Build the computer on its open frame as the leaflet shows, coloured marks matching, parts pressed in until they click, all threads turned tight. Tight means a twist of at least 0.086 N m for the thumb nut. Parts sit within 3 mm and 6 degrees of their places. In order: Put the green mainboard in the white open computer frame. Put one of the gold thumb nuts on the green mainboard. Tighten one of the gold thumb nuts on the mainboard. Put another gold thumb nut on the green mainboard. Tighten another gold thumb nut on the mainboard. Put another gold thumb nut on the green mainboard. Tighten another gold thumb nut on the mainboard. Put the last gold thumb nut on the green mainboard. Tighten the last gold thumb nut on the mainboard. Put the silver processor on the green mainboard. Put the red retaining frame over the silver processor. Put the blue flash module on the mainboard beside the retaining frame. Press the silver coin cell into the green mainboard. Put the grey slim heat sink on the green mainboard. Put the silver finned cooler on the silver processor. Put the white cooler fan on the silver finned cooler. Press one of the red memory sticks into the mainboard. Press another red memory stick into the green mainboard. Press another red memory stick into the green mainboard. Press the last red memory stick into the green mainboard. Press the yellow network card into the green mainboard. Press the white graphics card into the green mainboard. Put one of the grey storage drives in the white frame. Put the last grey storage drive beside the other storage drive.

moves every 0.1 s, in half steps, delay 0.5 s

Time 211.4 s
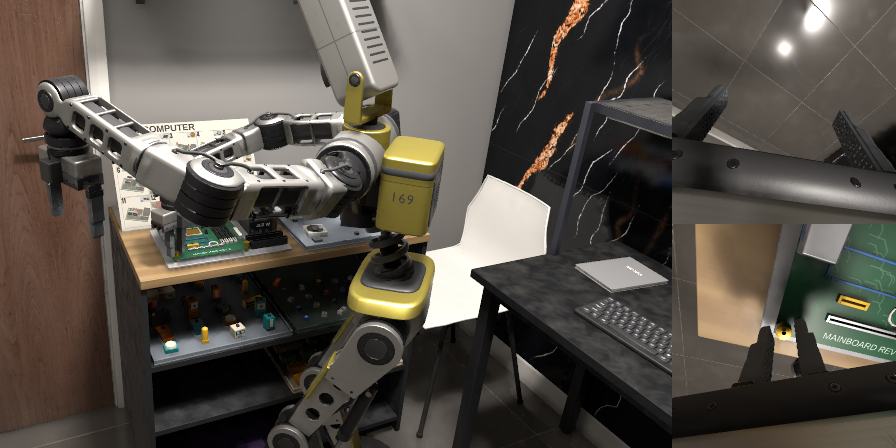C525 R410693608500600500549500587023e465620651 L397621494500600500578500438110e458590464

hold
hold
R500500500500502500495
hold
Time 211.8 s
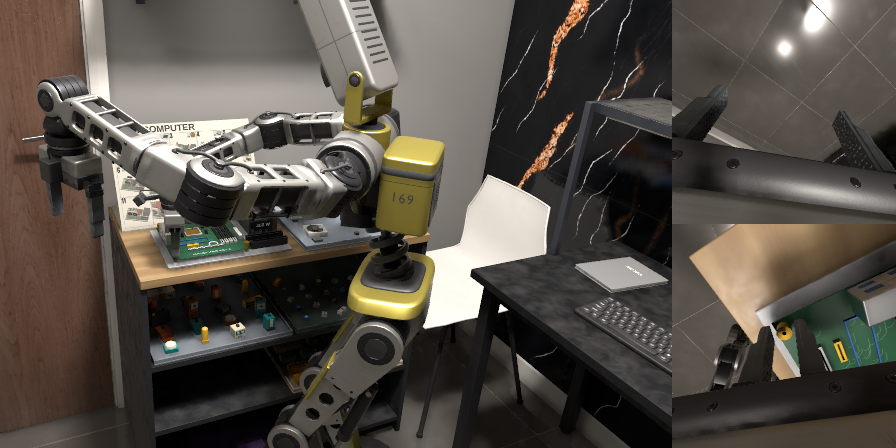C525 R410693608500600500468500595023e465620651 L397621494500600500578500438110e458590464

R500500500500500500495
hold
R500500500500500500495
hold
